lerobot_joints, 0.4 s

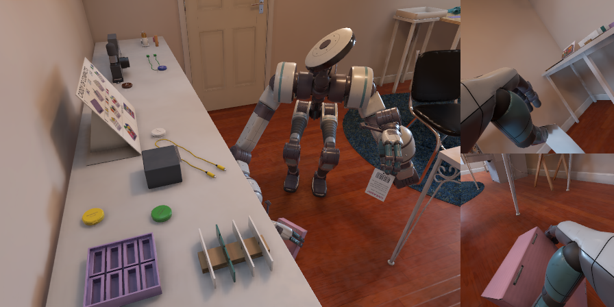R joints 69 27 -37 82 80 -79 -33, 655 -71 181, -56 17 -81, 38 92 -7, 119, tips 21 -25 144, 30 145 143, 6 143 147. L joints 75 32 -3 141 15 -88 26, 772 266 753, 64 3 -77, -77 -3 -64, 43, tips 21 -26 154, 30 -90 154, 6 -90 154. Torso joints 17. Base. Camera 1784 -44 1448, -79 -23 -56, -26 96 -2
{"right_j1.pos": 68.6, "right_j2.pos": 26.8, "right_j3.pos": -36.6, "right_j4.pos": 82.0, "right_j5.pos": 79.9, "right_j6.pos": -79.2, "right_j7.pos": -33.0, "right_grip.pos": 100, "right_thumb_x.pos": 20.7, "right_thumb_y.pos": -25.0, "right_thumb_z.pos": 144.3, "right_index_x.pos": 29.8, "right_index_y.pos": 145.3, "right_index_z.pos": 143.0, "right_middle_x.pos": 6.0, "right_middle_y.pos": 143.3, "right_middle_z.pos": 146.5, "left_j1.pos": 75.4, "left_j2.pos": 31.5, "left_j3.pos": -3.5, "left_j4.pos": 140.9, "left_j5.pos": 15.1, "left_j6.pos": -87.8, "left_j7.pos": 26.3, "left_grip.pos": 36, "left_thumb_x.pos": 21.3, "left_thumb_y.pos": -26.2, "left_thumb_z.pos": 153.6, "left_index_x.pos": 29.6, "left_index_y.pos": -89.7, "left_index_z.pos": 154.4, "left_middle_x.pos": 5.9, "left_middle_y.pos": -89.7, "left_middle_z.pos": 154.1, "t1.pos": 16.7, "forward.pos": 0.0, "left.pos": 0.0, "turn_left.pos": 0.0}

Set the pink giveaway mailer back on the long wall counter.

{"right_j1.pos": 63.5, "right_j2.pos": 26.6, "right_j3.pos": -29.6, "right_j4.pos": 80.8, "right_j5.pos": 86.6, "right_j6.pos": -75.2, "right_j7.pos": -23.8, "right_grip.pos": 100, "right_thumb_x.pos": 21.2, "right_thumb_y.pos": -9.3, "right_thumb_z.pos": 149.5, "right_index_x.pos": 29.0, "right_index_y.pos": 136.4, "right_index_z.pos": 146.8, "right_middle_x.pos": 6.0, "right_middle_y.pos": 137.7, "right_middle_z.pos": 147.6, "left_j1.pos": 75.4, "left_j2.pos": 31.5, "left_j3.pos": -3.5, "left_j4.pos": 140.9, "left_j5.pos": 15.1, "left_j6.pos": -87.9, "left_j7.pos": 26.3, "left_grip.pos": 36, "left_thumb_x.pos": 21.4, "left_thumb_y.pos": -25.8, "left_thumb_z.pos": 153.4, "left_index_x.pos": 29.6, "left_index_y.pos": -89.2, "left_index_z.pos": 154.3, "left_middle_x.pos": 6.0, "left_middle_y.pos": -89.2, "left_middle_z.pos": 154.1, "t1.pos": 16.7, "forward.pos": 0.0, "left.pos": -0.1, "turn_left.pos": 0.0}
